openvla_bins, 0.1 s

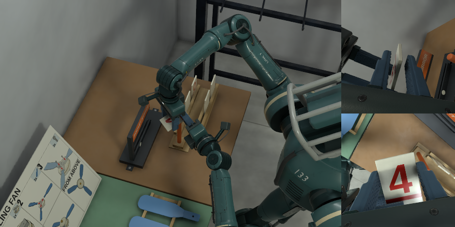R -2 21 1832, 1 60 80, -51 -68 52, 54. L 42 7 1834, -50 -65 57, 29 50 82, 23. Base. Camera 2571, -1 -60 -80

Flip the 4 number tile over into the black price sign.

128 128 128 128 128 128 102 128 128 128 128 128 128 0 128 128 128
